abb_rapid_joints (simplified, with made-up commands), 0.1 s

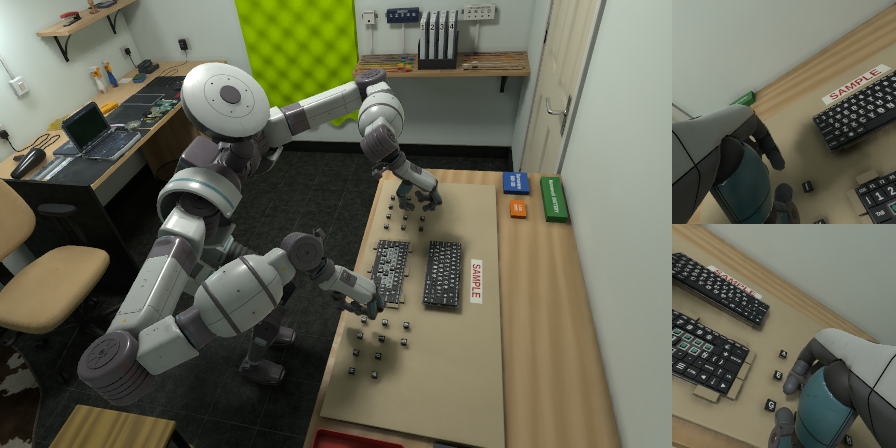R joints 102 87 -55 136 65 -77 58, 589 -376 55, 1 0 -100, 99 -13 1, 10, tips 24 34 133, 26 76 135, 8 54 93. L joints 136 35 -87 118 63 -91 85, 708 11 90, -1 0 -100, -100 -6 1, 11, tips 24 -34 133, 26 -76 135, 9 -54 93. Torso joints 268. Camera 780 -1047 964, -24 72 -65, 97 21 -11
T_ROB_R: MoveAbsJ [101.9,87.4,-55.0,136.3,65.4,-77.1,58.0], v10, fine, tool0;
T_ROB_R: g_MoveTo 10.2;
T_ROB_R: Set_thumb [24.1,34.4,133.3];
T_ROB_R: Set_index [26.4,75.8,135.2];
T_ROB_R: Set_middle [8.0,54.1,92.5];
T_ROB_L: MoveAbsJ [135.5,35.4,-87.2,118.4,63.5,-90.8,85.3], v10, fine, tool0;
T_ROB_L: g_MoveTo 10.6;
T_ROB_L: Set_thumb [24.1,-34.4,133.1];
T_ROB_L: Set_index [26.4,-76.5,135.2];
T_ROB_L: Set_middle [8.9,-54.3,92.5];
Set_torso [267.7];

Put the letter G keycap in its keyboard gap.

T_ROB_R: MoveAbsJ [101.4,87.6,-55.4,136.5,64.6,-76.4,58.4], v60, fine, tool0;
T_ROB_R: g_MoveTo 5.8;
T_ROB_R: Set_thumb [24.1,39.4,133.3];
T_ROB_R: Set_index [26.3,75.6,135.4];
T_ROB_R: Set_middle [7.7,54.2,92.9];
T_ROB_L: MoveAbsJ [134.2,35.2,-89.1,119.0,61.2,-89.6,87.1], v200, fine, tool0;
T_ROB_L: g_MoveTo 6.8;
T_ROB_L: Set_thumb [24.2,-37.8,133.6];
T_ROB_L: Set_index [26.1,-76.8,135.2];
T_ROB_L: Set_middle [9.1,-54.4,92.8];
Set_torso [266.7];
